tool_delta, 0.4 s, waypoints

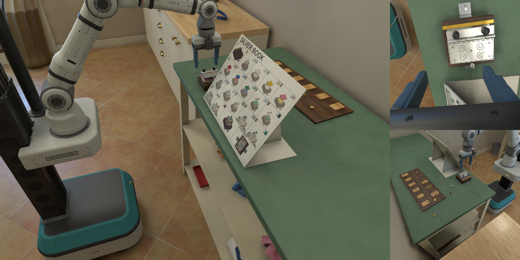R 45 533 1078, 1 100 -1, 96 -1 27, 77. Base. Camera 1506, 0 64 77, 100 1 0

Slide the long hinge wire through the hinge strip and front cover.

R506400474501500514483 B500500500
